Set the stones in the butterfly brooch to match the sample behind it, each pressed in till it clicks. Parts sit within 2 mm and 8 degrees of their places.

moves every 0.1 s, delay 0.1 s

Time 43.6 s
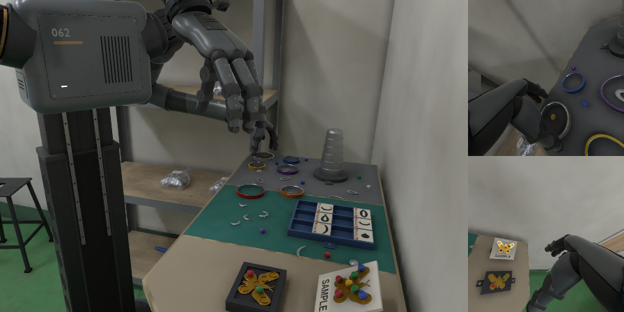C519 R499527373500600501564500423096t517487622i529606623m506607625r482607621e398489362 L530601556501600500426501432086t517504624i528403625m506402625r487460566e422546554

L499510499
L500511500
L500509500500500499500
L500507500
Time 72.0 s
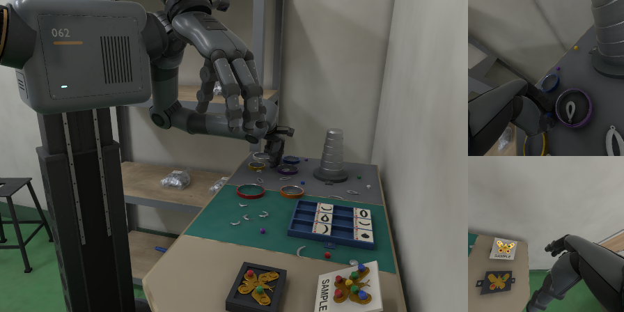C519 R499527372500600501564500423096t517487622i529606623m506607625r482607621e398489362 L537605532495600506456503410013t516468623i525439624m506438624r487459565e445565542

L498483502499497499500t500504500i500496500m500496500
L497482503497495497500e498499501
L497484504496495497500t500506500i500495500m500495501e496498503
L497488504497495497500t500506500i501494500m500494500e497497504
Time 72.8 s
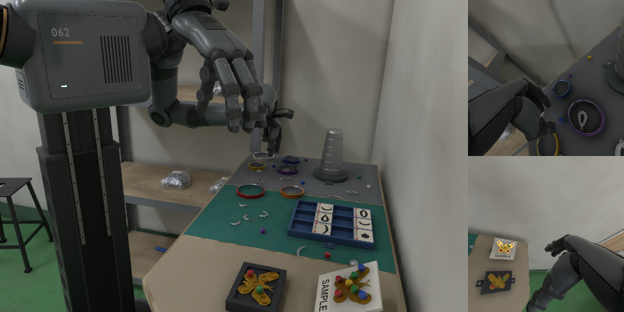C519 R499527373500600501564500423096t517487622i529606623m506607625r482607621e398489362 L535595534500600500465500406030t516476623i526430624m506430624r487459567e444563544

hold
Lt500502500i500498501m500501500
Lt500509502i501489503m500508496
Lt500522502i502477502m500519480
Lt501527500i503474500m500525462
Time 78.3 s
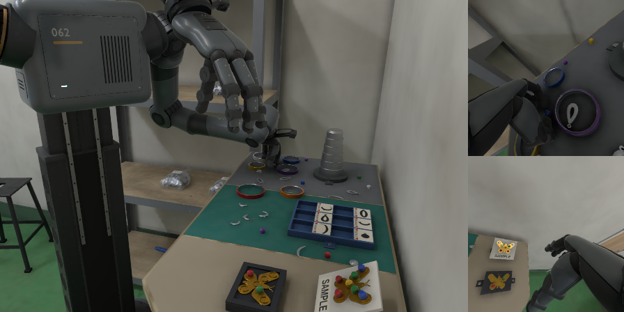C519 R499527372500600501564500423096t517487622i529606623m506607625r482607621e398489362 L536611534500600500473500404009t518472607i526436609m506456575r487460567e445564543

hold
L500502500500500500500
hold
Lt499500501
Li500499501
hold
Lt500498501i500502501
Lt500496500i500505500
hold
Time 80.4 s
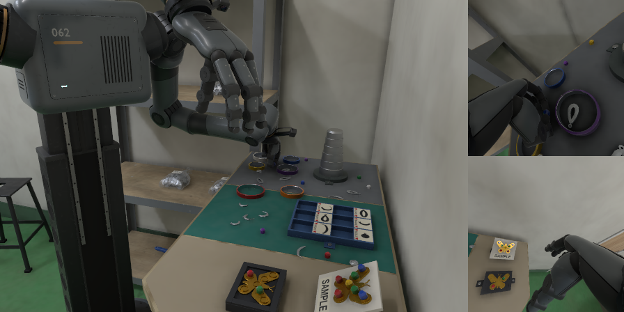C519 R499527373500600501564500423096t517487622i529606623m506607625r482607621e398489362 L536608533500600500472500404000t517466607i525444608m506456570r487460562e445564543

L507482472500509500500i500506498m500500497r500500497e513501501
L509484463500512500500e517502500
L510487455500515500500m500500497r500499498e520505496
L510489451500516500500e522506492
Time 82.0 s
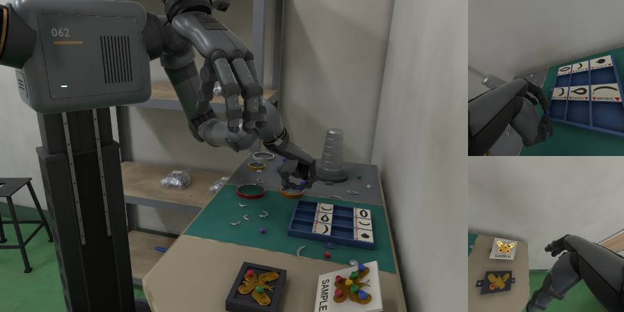C519 R499527372500600501564500423096t517487622i529606623m506607625r482607621e398489362 L542595452500600501406500465000t517466607i525444609m506455563r487458557e478570522

L492499449499519500500e517498480
L491500450499518500500e514498478
L489500450499518500500
L488500450499519501500
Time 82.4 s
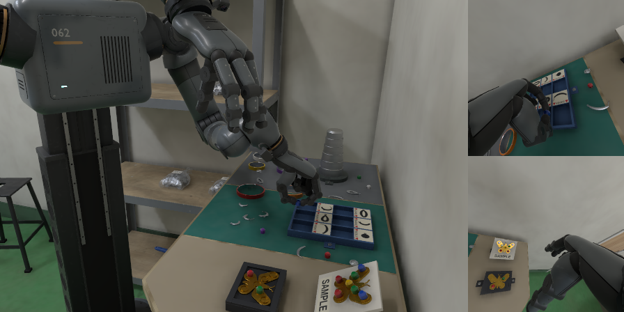C519 R499527373500600501564500423096t517487622i529606623m506607625r482607621e398489362 L538594430500600501400500492000t517466607i525444609m506455563r487458557e486569512

L486501451499519501500
L485502451499518500500
L483503452499518500500
L482503453499518500500e508494477
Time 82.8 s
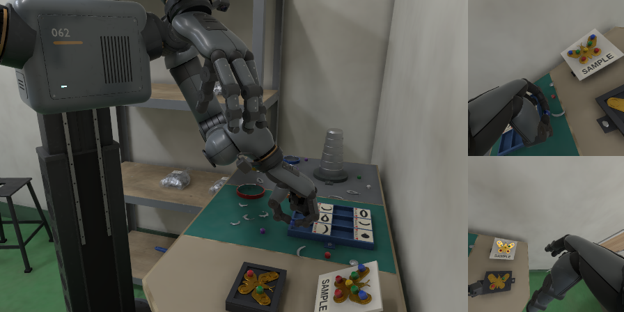C519 R499527372500600501564500423096t517487622i529606623m506607625r482607621e398489362 L532595409500600501402500519000t517466607i525444609m506455563r487458557e489568501

L481504455499518500500
L482505459499516500500
L484507466499514501500
L487508474499511501500
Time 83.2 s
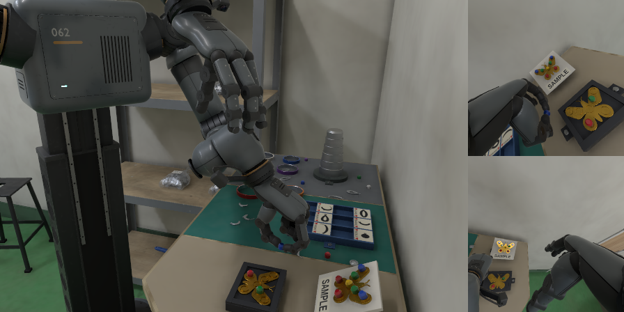C519 R499527372500600501564500423096t517487622i529606623m506607625r482607621e398489362 L523597388500600500411500546000t517466607i525444609m506455563r487458557e492565489

L492509485500506500500
L497510495500502500500
L499507499
L500504501499500500500
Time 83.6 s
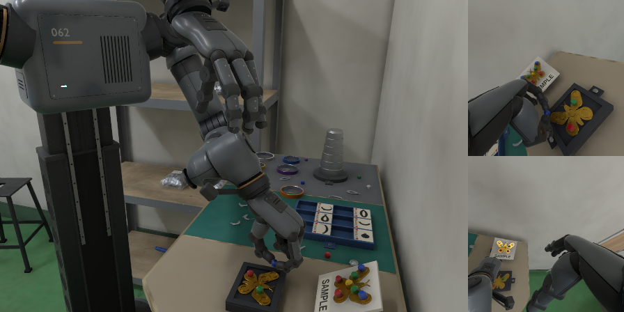C519 R499527372500600501564500423096t517487622i529606623m506607625r482607621e398489362 L521601384500600501414500551000t517466607i525444609m506455563r487458557e491565486

Lt501495499i499506496r500499499
L500501500
hold
hold
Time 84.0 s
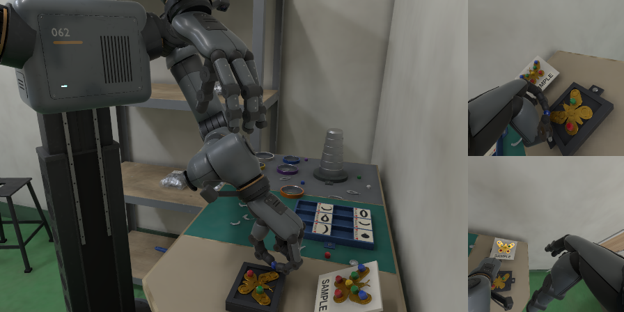C519 R499527372500600501564500423096t517487622i529606623m506607625r482607621e398489362 L521602384500600500414500551000t517467607i525445609m506455563r486457556e491565487

hold
L499500499
L499501499
L499504499
L500506499
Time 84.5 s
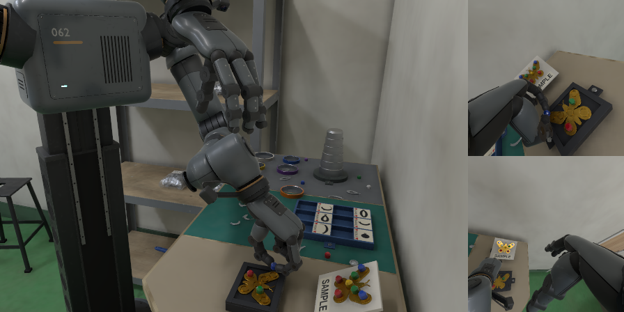C519 R499527372500600501564500423096t517487622i529606623m506607625r482607621e398489362 L521602384500600500414500551000t517467607i525445609m506455563r486457556e491565486

L500506500
L500505500
L500504501
L500502501
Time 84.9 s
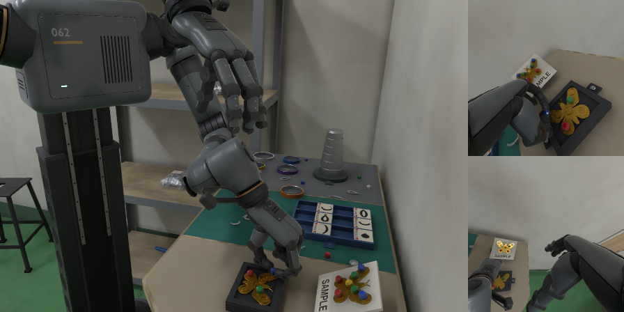C519 R499527372500600501564500423096t517487622i529606623m506607625r482607621e398489362 L521605384500600500414500551000t517467607i525445609m506455563r486457556e490566487

L500501500
hold
hold
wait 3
L500499500t502496498i500504497
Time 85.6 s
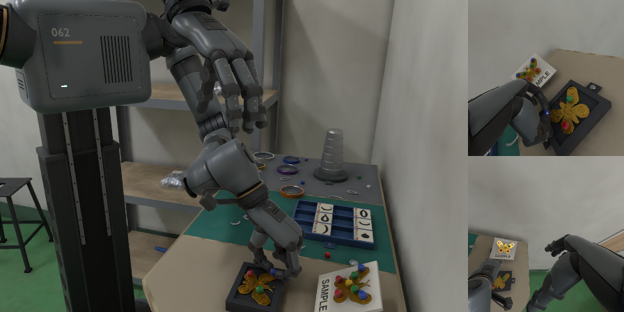C519 R499527372500600501564500423096t517487622i529606623m506607625r482607621e398489362 L521605384500600500414500551000t516467607i525445609m506455563r486457556e490566487

Lt501499499i500501499
Lt500501500i500499500
Lt500501500i500499500
Lt500502500i500498500
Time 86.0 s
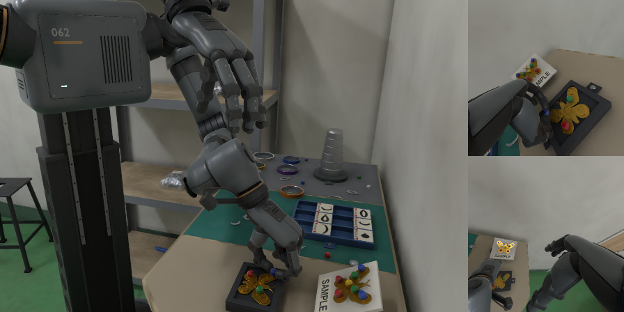C519 R499527372500600501564500423096t517487622i529606623m506607625r482607621e398489362 L521605384500600500414500551002t517468607i525443609m506455563r486457556e490566486

Lt500503500i500498500
Lt500506500i501493500m500500502r500501502
Lt500504500m500501506r500501505
Lt500501500m500502507r500503506
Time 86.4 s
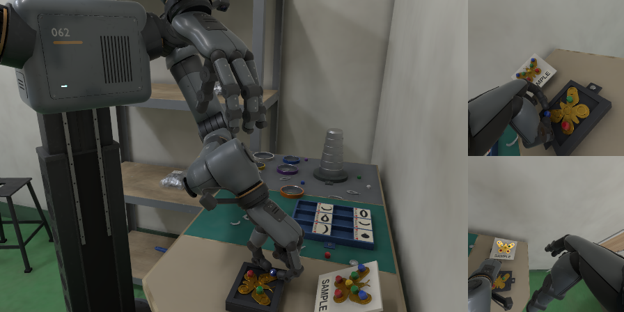C519 R499527372500600501564500423096t517487622i529606623m506607625r482607621e398489362 L521605384500600500414500551009t517472607i525439609m506455565r487458557e490566486

Lm500501507r500502507
Lt501499500m500500505r500501505
L500497501m500499504
L500494501r500500502
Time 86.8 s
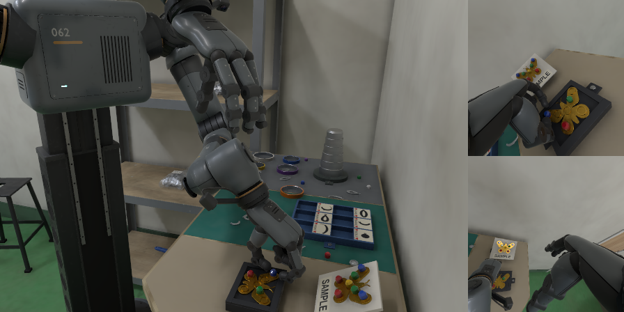C519 R499527372500600501564500423096t517487622i529606623m506607625r482607621e398489362 L521605384500600500414500551009t517472607i526436609m506457573r487460565e490566486

L499494501
L498494501
L495495504
L493497507
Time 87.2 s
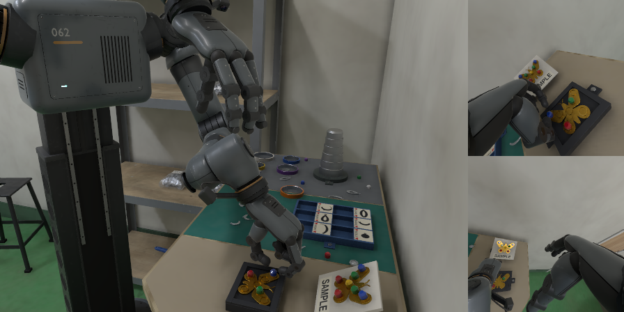C519 R499527372500600501564500423096t517487622i529606623m506607625r482607621e398489362 L520602384500600500414500551010t517472607i526436609m506456575r487460567e490566487

L493499507
L494501506
L497503503e502500504
L499506501
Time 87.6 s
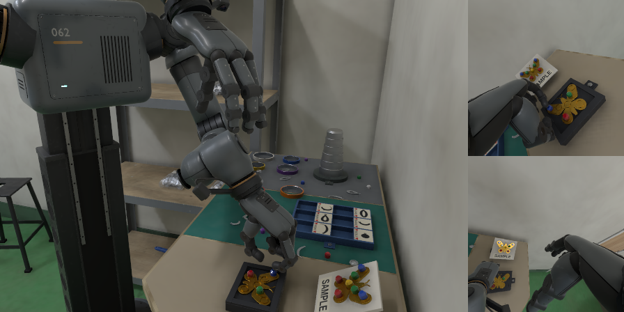C519 R499527373500600501564500423096t517487622i529606623m506607625r482607621e398489362 L517602387500600500414500551010t517472607i526436609m506456575r487460567e490567490

L500509500
L500512500
L499513501
L498514502i500498503
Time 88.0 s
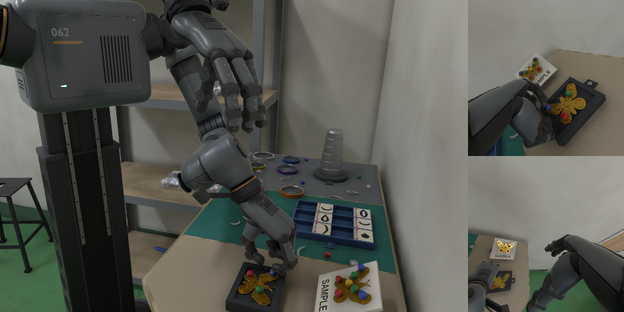C519 R499527373500600501564500423096t517487622i529606623m506607625r482607621e398489362 L518604387501600499414502550009t517472607i525437606m506456575r487460567e490567490

L498514502i500497504
L498512502i500497505
L498507502i500496506
L499500501
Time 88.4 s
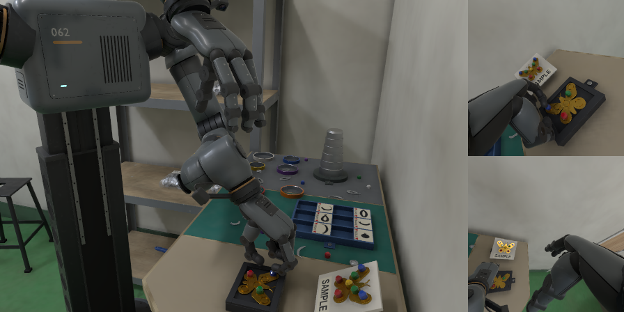C519 R499527373500600501564500423096t517487622i529606623m506607625r482607621e398489362 L518604387501600498414502550009t517472607i525437606m506456575r487460567e490567490

L499496501i500496505
L500493501i500496504
L500493500
L500494500i500501499
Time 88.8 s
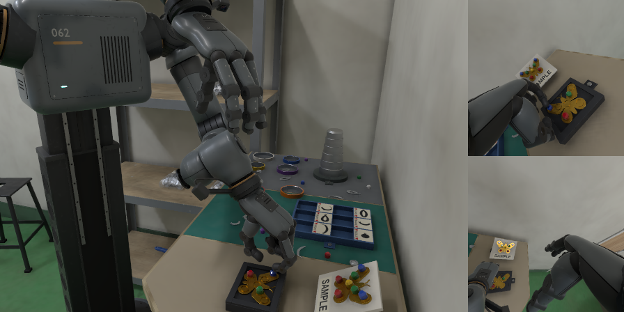C519 R499528372500600501564501423096t517487622i529606623m506607625r482607621e398489362 L517601387500600500414500551011t517472607i526433612m506456575r487460567e490567490

Li500502497
Li500502497
Li500501498
hold
L500499500
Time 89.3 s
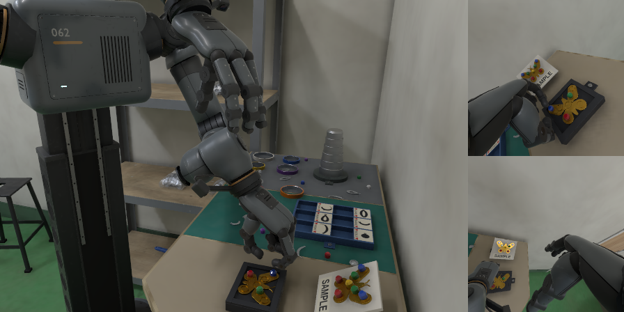C519 R499527372500600501564500423096t517487622i529606623m506607625r482607621e398489362 L517600387500600500414500551010t517472607i526435609m506456575r487460567e490567489

L500495500
L500489500
L501480501
L502473502
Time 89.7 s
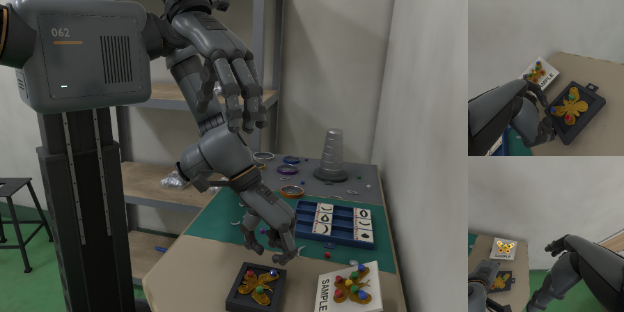C519 R499527372500600501564500423096t517487622i529606623m506607625r482607621e398489362 L517597387500600500414500551010t517472607i526435609m506456575r487460567e490566489

L507465506500499500500
L513459511e513493499
L520458518501498500500e515492503
L526460524501497500500e515492506
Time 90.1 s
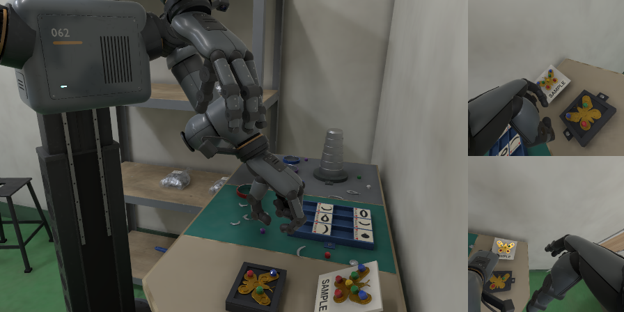C519 R499527372500600501564500423096t517487622i529606623m506607625r482607621e398489362 L522581391500600500413500550010t517472607i526435609m506456575r487460567e493565488

L530465529500496500500
L533469532500495500500
L534474534500495500500
L534477536500496500500
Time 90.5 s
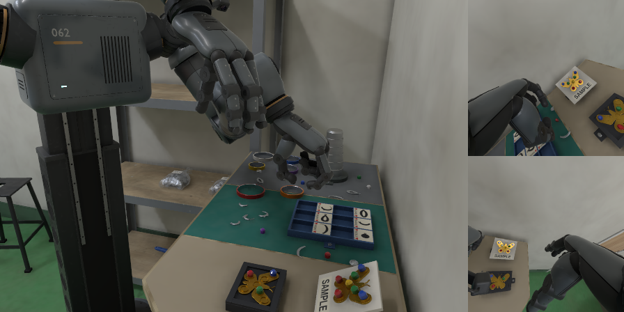C519 R499527372500600501564500423096t517487622i529606623m506607625r482607621e398489362 L535567403500600500410500544010t517472607i526435609m506456575r487460567e499562492

L534481539501495500500
L534483541501495500500
L533485542500495500500e508494523
L532488543500495500500e507494524
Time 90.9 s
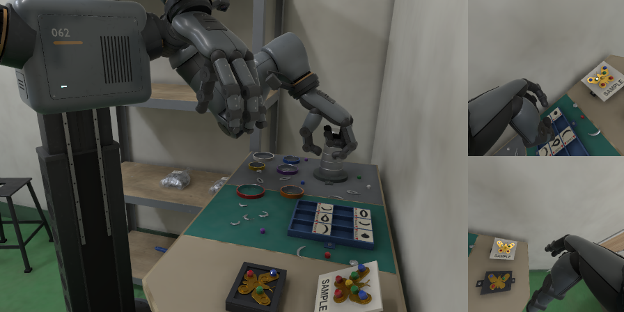C519 R499527372500600501564500423096t517487622i529606623m506607625r482607621e398489362 L552558422500600500407500537010t517472607i526435609m506456575r487460567e504559503

L531490544500494500500e504495523
L530491546500494500500
L528493546501495500500
L527495548501495500500
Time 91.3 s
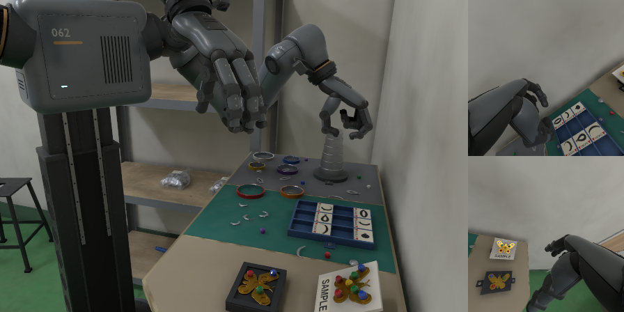C519 R499527372500600501564500423096t517487622i529606623m506607625r482607621e398489362 L564554439500600499405500530010t517472607i526435609m506456575r487460567e505558510

L525497549500494500500
L523498549500494499500
L522499551501494499500
L520501552501494500500
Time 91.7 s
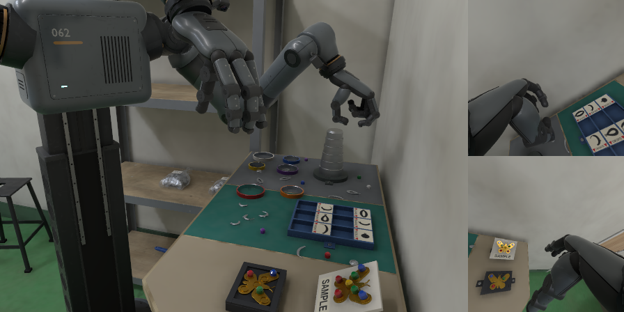C519 R499527372500600501564500423096t517487622i529606623m506607625r482607621e398489362 L575553460500600500402500522010t517472607i526435609m506456575r487460567e503557520

L518503552500494500500
L516505552500495500500
L514507553500495500500
L513508553501494499500e487499521
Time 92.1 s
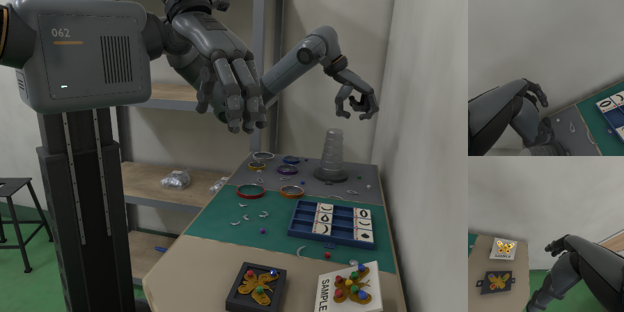C519 R499527372500600501564500423096t517487622i529606623m506607625r482607621e398489362 L584555485499600499401500513010t517472607i526435609m506456575r487460567e498557531

L510511553501494499500e486499520
L508512552500494500500e485500517
L507515552500495500500
L506517552501495500500
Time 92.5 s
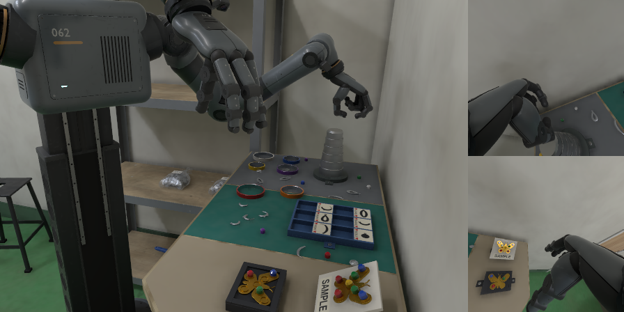C519 R499527373500600501564500423096t517487622i529606623m506607625r482607621e398489362 L588560505500600499400500505010t517472607i526435609m506456575r487460567e493557537

L503520550501495500500
L502524550500495500500
L501527547500495499500
L500531544500496499500
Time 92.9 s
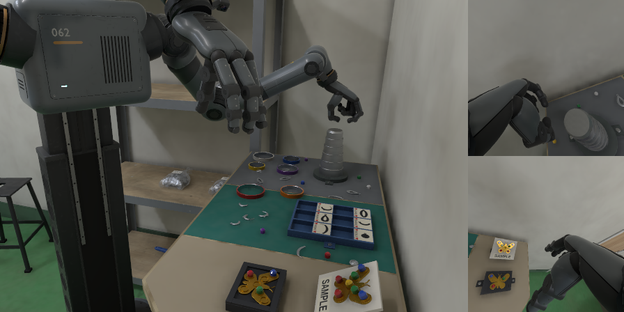C519 R499527372500600501564500423096t517487622i529606623m506607625r482607621e398489362 L590569527500600500400500498010t517472607i526435609m506456575r487460567e486558542

L498537540500496500500
L498541534501496500500
L498545524
L499546515
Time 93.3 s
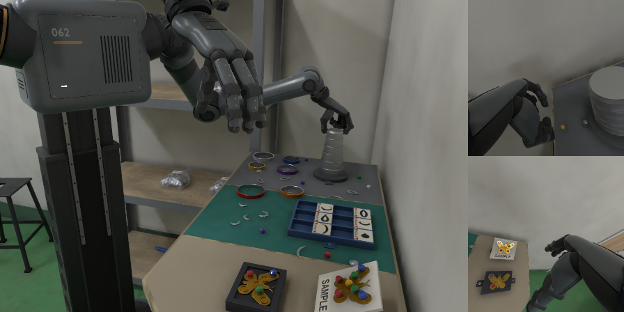C519 R499527373500600501564500423096t517487622i529606623m506607625r482607621e398489362 L590585543500600500400500493010t517472607i526435609m506456575r487460567e479559544

L499541506500499500500
L500533501
L500524500
L500516499
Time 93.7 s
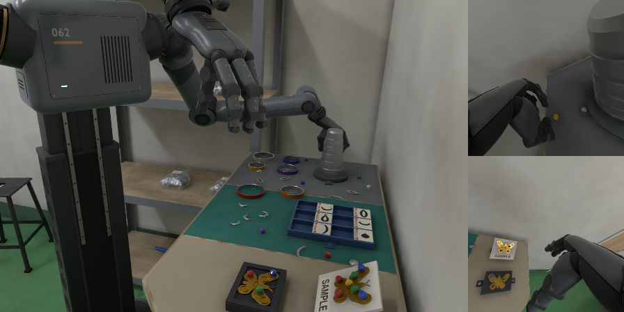C519 R499527372500600501564500423096t517487622i529606623m506607625r482607621e398489362 L589603546499600500400499492010t517472607i526435609m506456575r487460567e476562542

L500508499
L500503500
L500501500
hold
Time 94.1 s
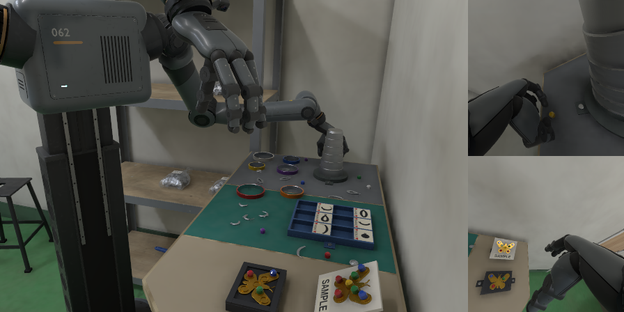C519 R499527372500600501564500423096t517487622i529606623m506607625r482607621e398489362 L590606546500600500400500492010t517472607i526435609m506456575r487460567e476563541

hold
hold
L501503500
L502506500
L502509500
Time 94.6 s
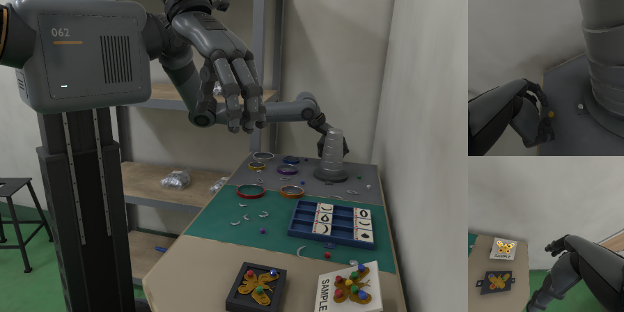C519 R499527373500600501564500423096t517487622i529606623m506607625r482607621e398489362 L590607546500600500400500492010t517472607i526435609m506456575r487460567e477563541

L501510500
L500509500
L499506500
L499504500
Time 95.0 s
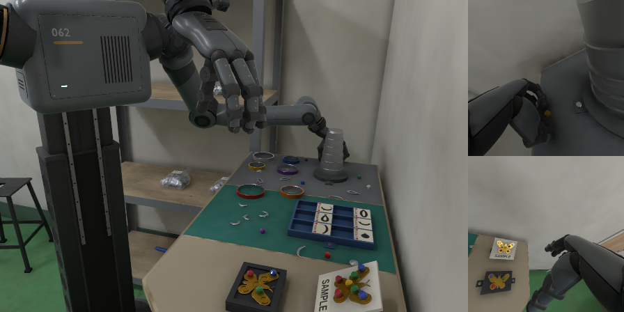C519 R499527373500600501564500423096t517487622i529606623m506607625r482607621e398489362 L590610546500600500400500492010t517472607i526435609m506456575r487460567e477563540

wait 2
Lt500499500i500501500
Lt500497499i500503499m500500497r500500497
hold
Lm500500497r500500497
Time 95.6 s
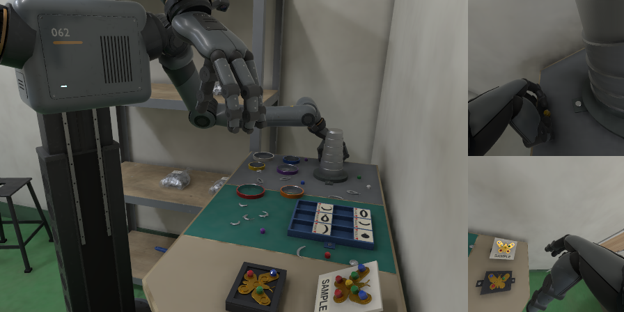C519 R499527372500600501564500423096t517487622i529606623m506607625r482607621e398489362 L590611546500600500400500492008t517470607i526436608m506456573r487460565e477563540

Lt500499500m500500497r500500497
Lm500500497r500500497
Lt500500501i500501501m500500504r500500504
Lt500497501i500503501
hold
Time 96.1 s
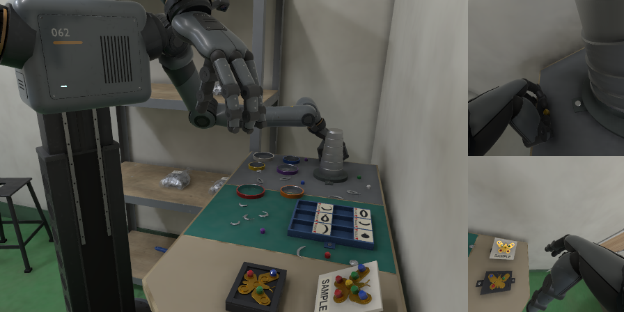C519 R499527372500600501564500423096t517487622i529606623m506607625r482607621e398489362 L590611546500600500400500492005t518469607i525438608m506456572r487460564e477563540

Lt500497501i500504501
Lt500497501i500504501
Li500504500
Lt500501500i500501500
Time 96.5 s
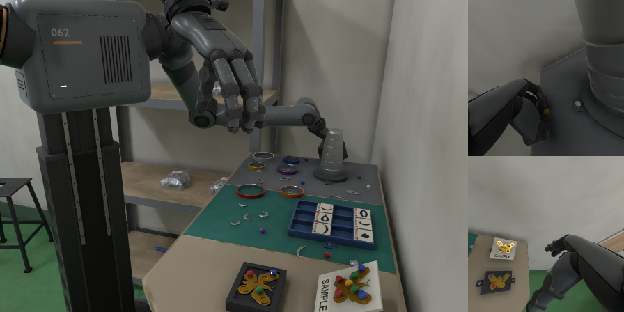C519 R499527372500600501564500423096t517487622i529606623m506607625r482607621e398489362 L590610546500600500400500492001t518466608i525441609m506456575r487460567e477563540

Lt500499498i500502498m500500499r500500499
Lt501497497i500504497m500500497r500500497
Lt501495498
Li500505498m500500497r500500497
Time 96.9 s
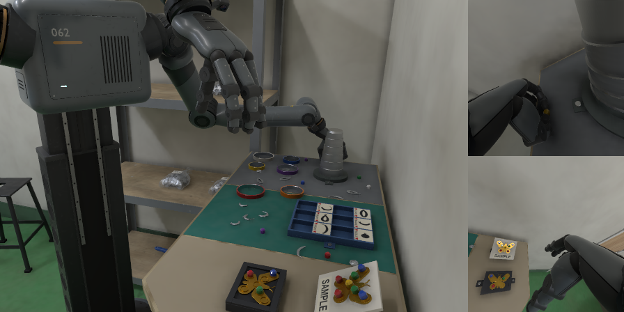C519 R499527372500600501564500423096t517487622i529606623m506607625r482607621e398489362 L590611546500600500400500492000t518466606i525442608m506456573r487460565e477563540

L499497500m500500497r500500497
L500493500m500500497r500500497
L501486501i500504499m500500497r500500497
L500479501t500498500i500502500m500500497r500500497
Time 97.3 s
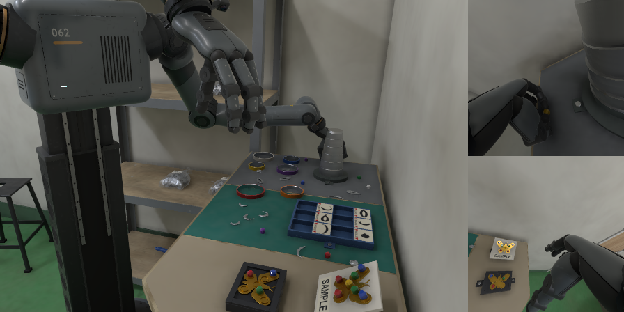C519 R499527372500600501564500423096t517487622i529606623m506607625r482607621e398489362 L590609546500600500400500492000t518465607i525442608m506456570r487460562e477563540

L500472500t500499500m500500497r500499498
L500469500
L500466500m500501500r500499500
L500466500t501497499i500503499m500500501r500499501
